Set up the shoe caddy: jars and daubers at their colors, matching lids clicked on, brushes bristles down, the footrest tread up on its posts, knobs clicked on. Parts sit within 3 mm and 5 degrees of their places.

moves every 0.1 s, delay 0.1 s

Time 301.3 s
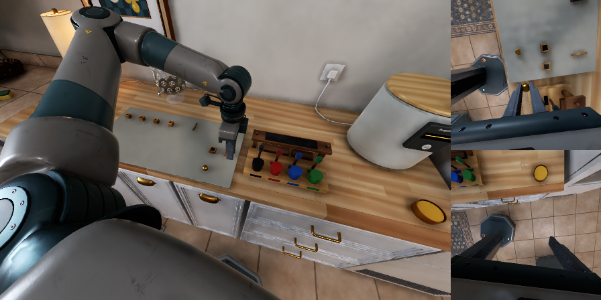C550 R631572245500600500586500449128e650527166 L507617342500600500527500596020e428532367 E530550

L574489508e573490503
L574491508500500499500
L574492508
L574493508
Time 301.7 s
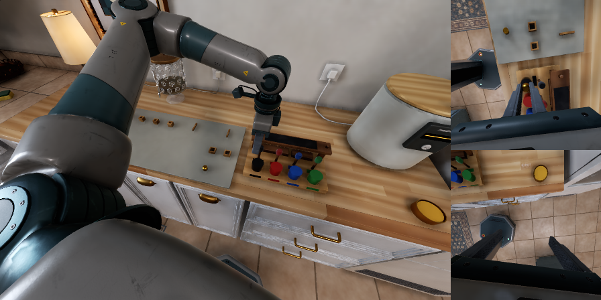C550 R630573245500600499586500449128e650527165 L530613345499600500526500596020e450528369 E530550

L574493508
L574494509
L574493509
L574493509
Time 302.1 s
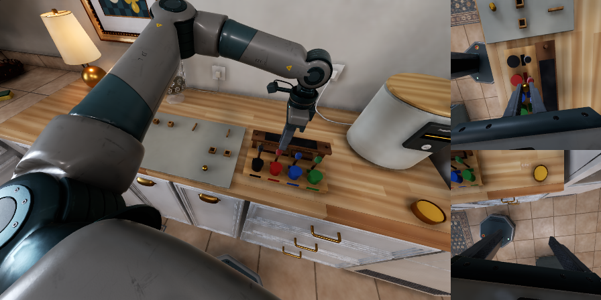C550 R630573245500600500586500449128e650527165 L554611347499600499526501596020e472529366 E530550

L574494509
L573495509
L570498509
L563502508
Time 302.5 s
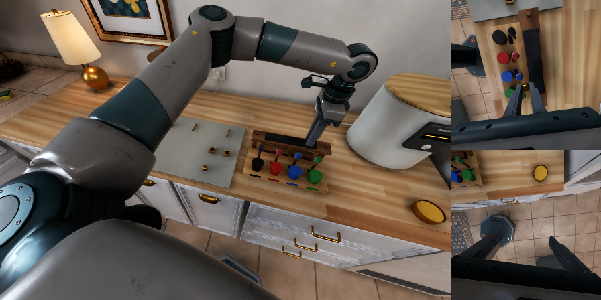C550 R630573245500600500586500449128e649527165 L578609350499600499526501596020e494531359 E530550

L548508507
L531512505
L515512504
hold
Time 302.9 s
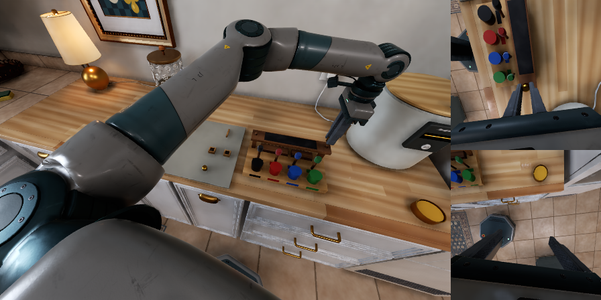C550 R630573245500600500586500449128e649527166 L595611352499600499527501596020e510536350 E530550

hold
L499500500
hold
hold
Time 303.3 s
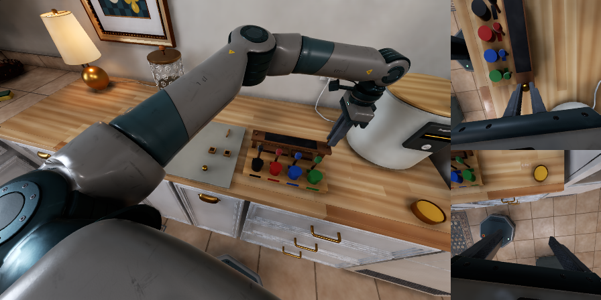C550 R630572245500600500586500449128e649527165 L597613353500600500527500596020e512537349 E530550

hold
hold
hold
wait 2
L497498499
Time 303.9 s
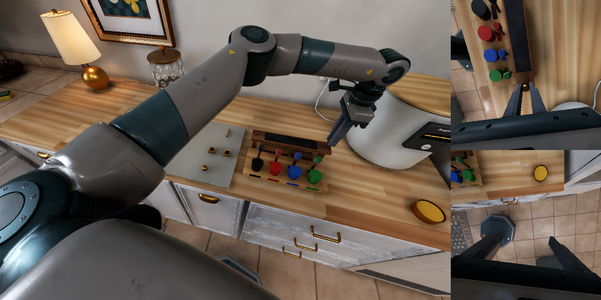C550 R630572245500600500586500449128e649527165 L597613353500600500527500596020e512537349 E530550

hold
hold
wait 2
L499505500
L499510500
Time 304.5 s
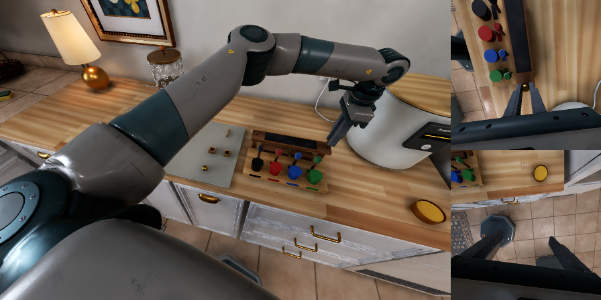C550 R630573245500600500586500449128e649527166 L597613353500600500527500596020e511537350 E530550

L498513500
L498512500
L498511499
L498509499
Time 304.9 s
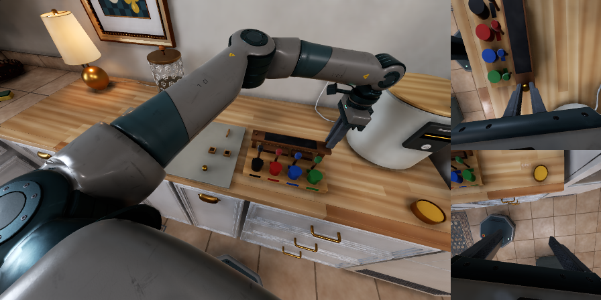C550 R630573245500600500586500449128e649527166 L597616353500600500527500596020e512539350 E530550

L498506499
hold
hold
L499500500500500499510
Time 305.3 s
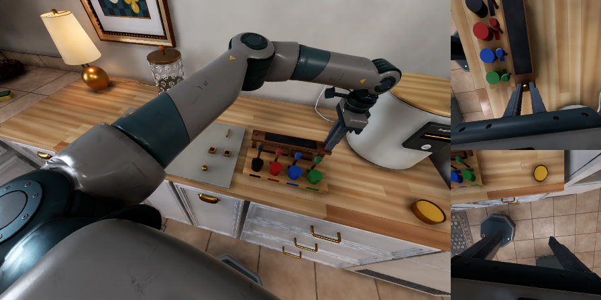C550 R630573245500600500586500449128e649527166 L597619353500600500527500596020e512541350 E530550

hold
hold
hold
L498497499
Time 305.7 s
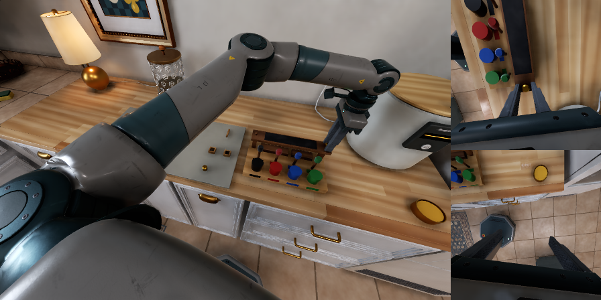C550 R630573245499600500586500449128e649527165 L597619353501600500527500596030e511541350 E530550

L498493499
L498488499e503492497
L498485499
L498485499
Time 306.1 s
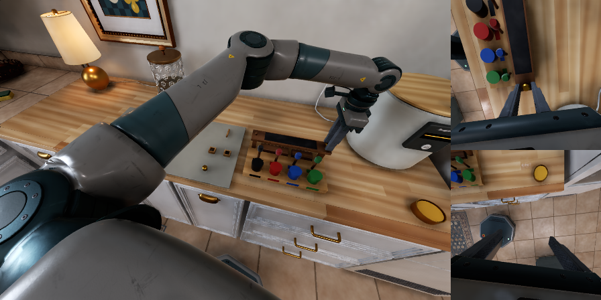C550 R630573245500600500586500449128e649527165 L597617353501600500526500596030e511540350 E530550

L498489499
hold
hold
hold
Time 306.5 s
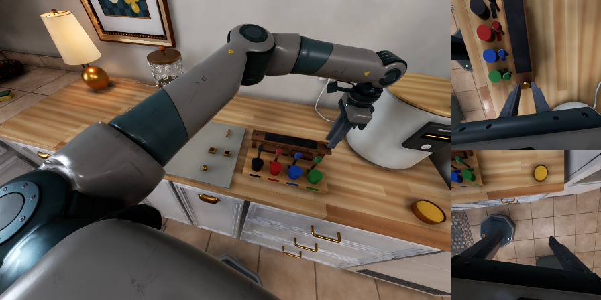C550 R630572245500600500586500449128e649527166 L597614353501600500527500596030e511537350 E530550

hold
L499499499500500500470
hold
hold
L498499500
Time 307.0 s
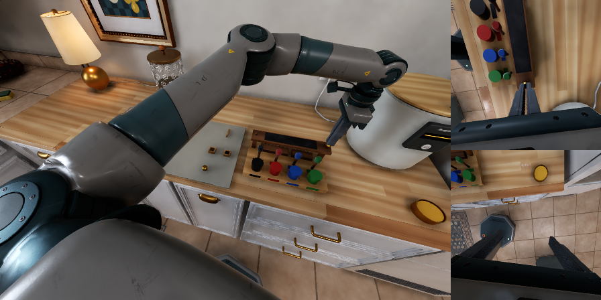C550 R630572245500600500586500449128e649527166 L597614353501600500526500596000e511537350 E530550

L498501500
L497504500
L497505500
hold
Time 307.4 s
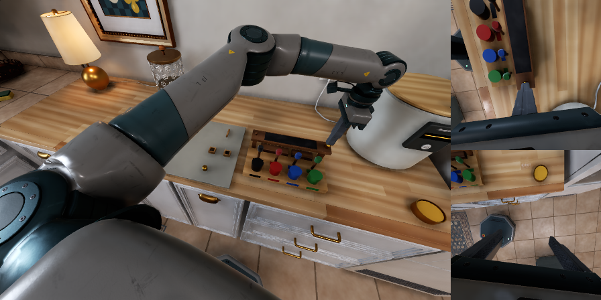C550 R630572245500600500586500449128e649527166 L597615353500600500527500596000e511537350 E530550

hold
L498501499500500501500
hold
hold
hold
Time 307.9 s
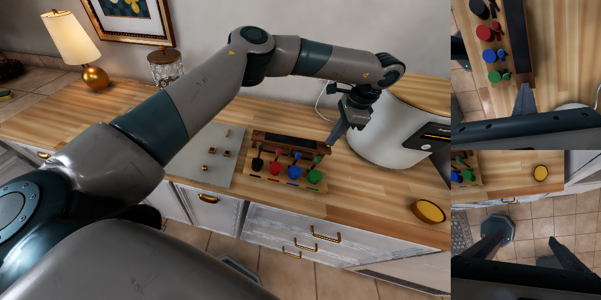C550 R630572245500600500586500449128e649527166 L597615353500600500526500596000e512538350 E530550

L498504500
L498507500
L498511500
L498513499
L498513499500500500500
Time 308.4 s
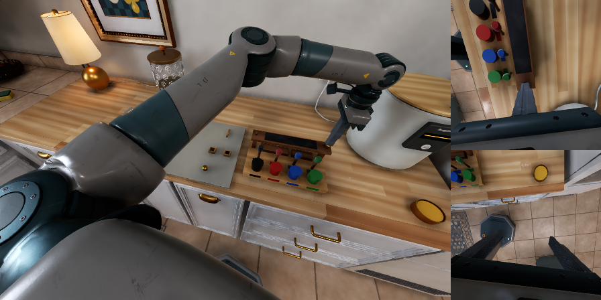C550 R630572245500600500586500449128e650527166 L597615353500600500526500596000e512538350 E530550

L498512500
L498507500
L498502500
L498500499
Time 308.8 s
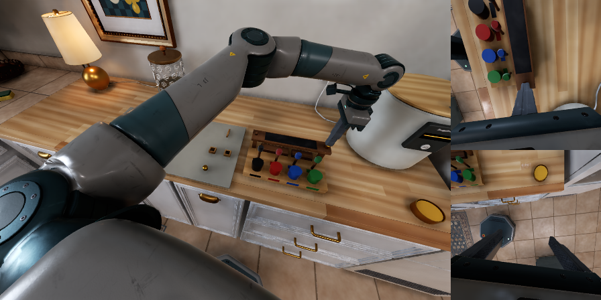C550 R630573245500600500586500449128e650527166 L597616354500600500526499596000e512539350 E530550

hold
hold
hold
hold
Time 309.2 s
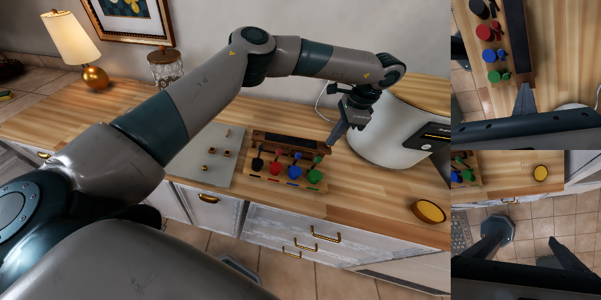C550 R630572245500600500586500449128e649527166 L597615353500600500526500596000e512538350 E530550

hold
L497494500500500500540
L493487500
L482482499
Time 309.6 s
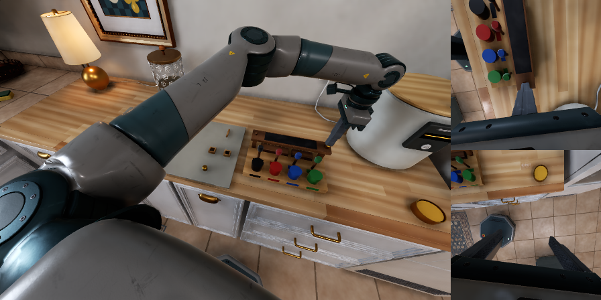C550 R630572245500600500586500449128e649527166 L596615353500600500526500596022e511537350 E530550

L467481497
L450488496
L437494495
L429500495
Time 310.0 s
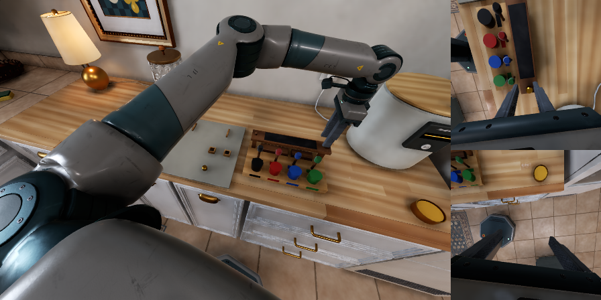C550 R630572245499600500586500449128e649527166 L586610352500600501527499596040e499532357 E530550

L426504495
L425506494
L424506494e436495519
L424506494
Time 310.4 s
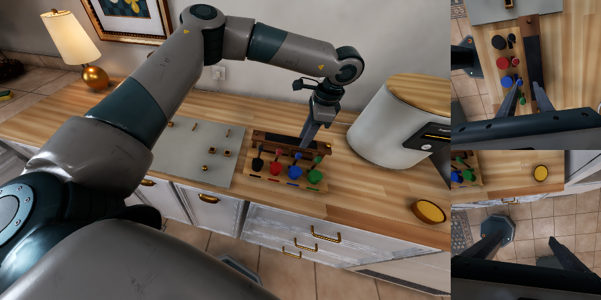C550 R630572245499600500586500449128e650527165 L567611351501600501527499596040e483531363 E530550

L424507494
L424507494
L424508494
L425510495
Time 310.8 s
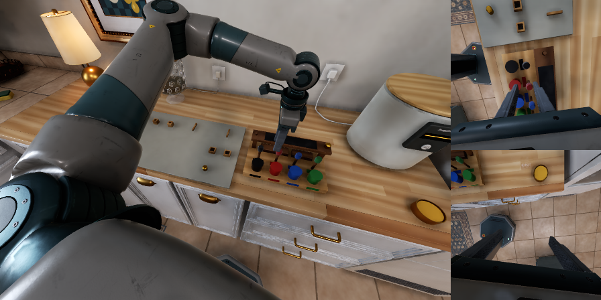C550 R630572245499600500586500449128e650527165 L541614349501600501526499596040e456530369 E530550

L425513495e434506500
L426516495
L426518494
L427519494
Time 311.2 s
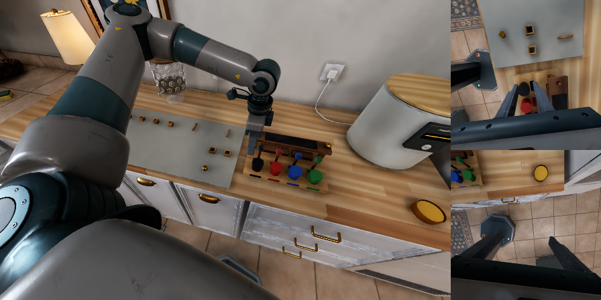C550 R630572245499600500586500449128e650527165 L521617348501600501526499596040e440531369 E530550

L427520494
L428521494e432516482
L430522494
L438524495
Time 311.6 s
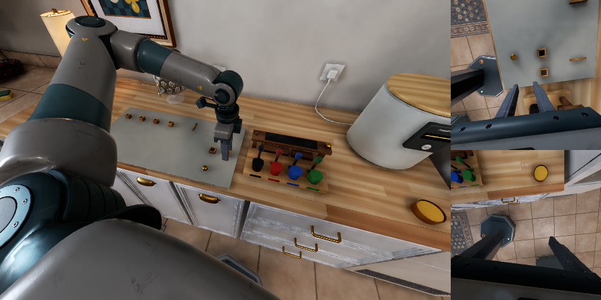C550 R630572245499600500586500449128e650527165 L495625347500600500526500596040e411538363 E530550

L448525495
L464524496
L479520498
L490513499
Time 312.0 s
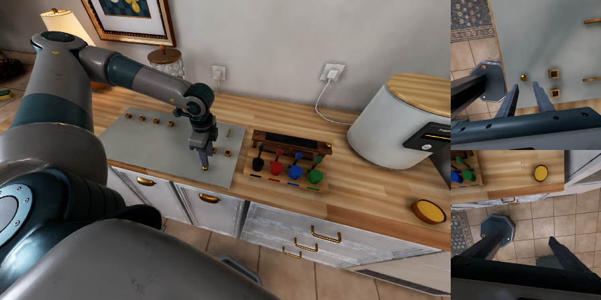C550 R631572245500600500586500449128e650527166 L481631346501600500526500596040e399543358 E530550

hold
hold
hold
hold
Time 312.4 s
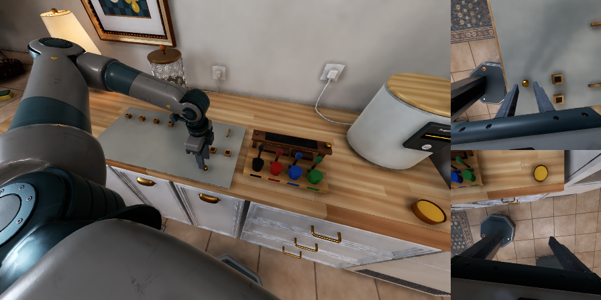C550 R631572245500600500586500449128e650527166 L478635346500600500526500596040e397545358 E530550

hold
L500500499
L501500499
hold
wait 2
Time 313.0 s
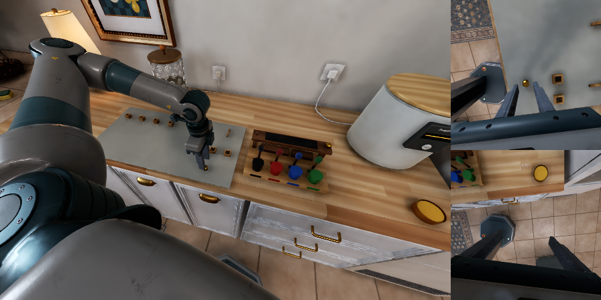C550 R631572245500600500586500449128e650527166 L479635345500600500526500596040e398545358 E530550

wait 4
L499505499
L499510499
L499518499
L499522499500501499500
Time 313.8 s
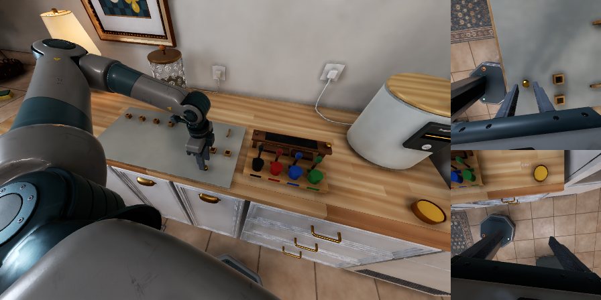C550 R631572245500600500586500449128e650527166 L479637345500600500526500596040e398545358 E530550

L499522499
L499517500
L499510500
hold
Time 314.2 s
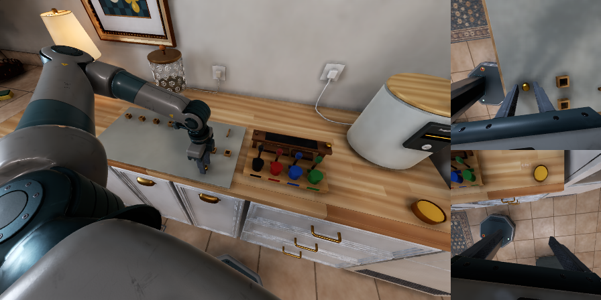C550 R631572245500600500586500449128e650527165 L479643345500600500527500596040e398549358 E530550

hold
hold
L499500499
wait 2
L499499499500500500460
hold
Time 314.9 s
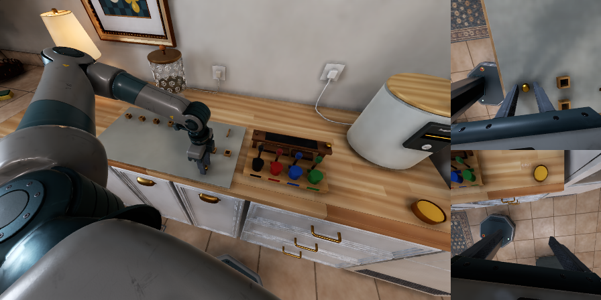C550 R631572245500600500586500449128e650527166 L479644345501600500527500596040e399550359 E530550

hold
hold
L500498499
L500492499e503492501
L500484499e502488500
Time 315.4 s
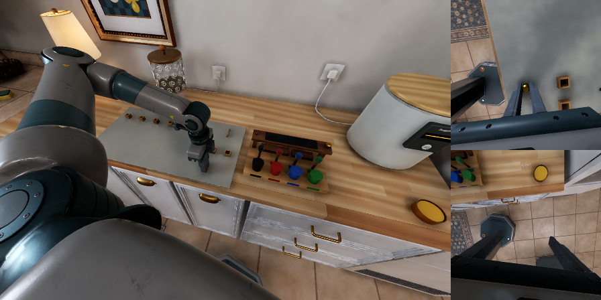C550 R631572245500600500586500449128e650527165 L479644345501600500527500596020e399550359 E530550

L501471500
L505461503
L516452508
L528450514
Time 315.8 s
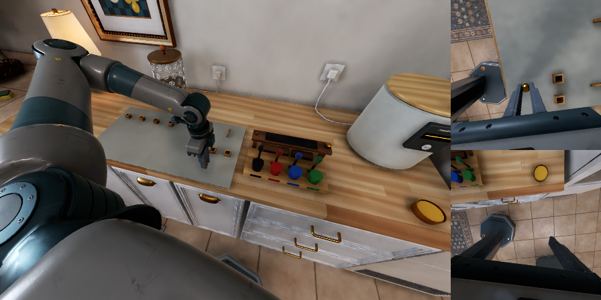C550 R631572245500600500586500449128e650527165 L480635346501600500527500596020e398545358 E530550

L541451519
L550455523e548471517
L555461525e554472517
L558466526
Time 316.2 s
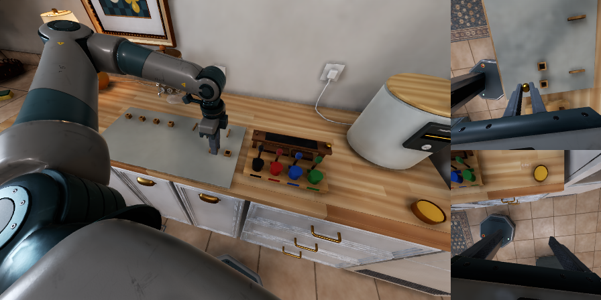C550 R631572245500600499586500449128e650527165 L494619353500600500527500596020e411535363 E530550

L560471528
L561476529
L561481530
L560486529
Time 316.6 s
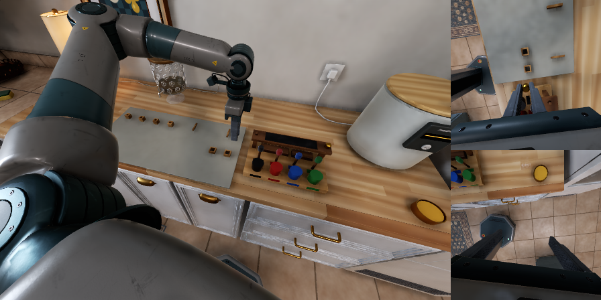C550 R630572245500600500586500449128e650527165 L511612361500600499527501596020e425530366 E530550

L555493526e555496506
L546501522
L531508515
L517512509
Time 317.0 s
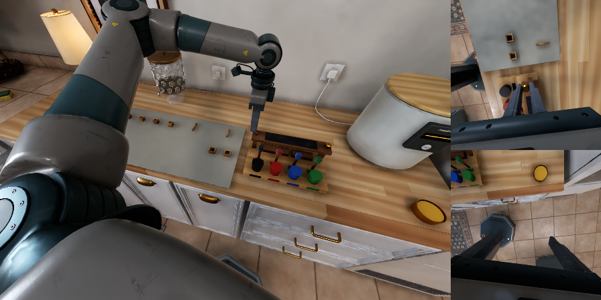C550 R630573245500600500586500449128e650527165 L528610369500600499527501596020e442529368 E530550

L507510504
hold
hold
hold
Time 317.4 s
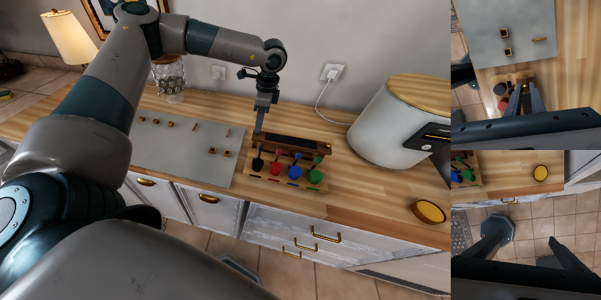C550 R630572245500600500586500449128e650527165 L532613371500600500527500596020e447531369 E530550

hold
hold
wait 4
L497499500
hold
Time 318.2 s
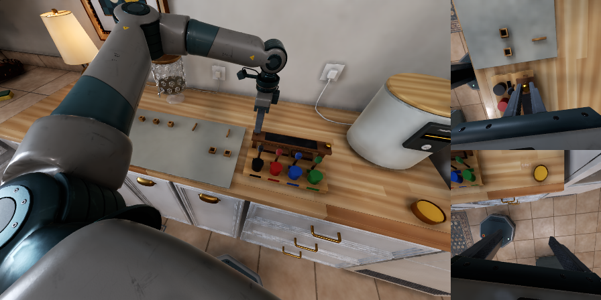C550 R630573245500600500586500449128e650527165 L532613371500600500527500596020e447531369 E530550

hold
hold
hold
L498504499501499500500
L498510499
